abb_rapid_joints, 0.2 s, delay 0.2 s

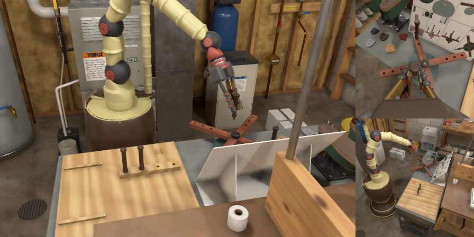R joints -30 -4 26 99 -17 28 27, 592 286 164, 51 14 -85, 27 -96 0, 15. Torso joints 38. Base. Camera 1447 -495 793, -73 44 -52, 51 86 1
MoveAbsJ [-30.4,-3.6,26.3,98.9,-16.6,28.3,27.1], vmax, fine, tool0;
g_MoveTo 14.7;
Set_torso [38.0];
Set_base [0.0,0.0,0.0];

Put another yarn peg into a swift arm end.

MoveAbsJ [-37.3,2.3,26.3,93.7,-15.6,27.1,25.9], vmax, fine, tool0;
g_MoveTo 9.0;
Set_base [0.2,0.0,0.0];
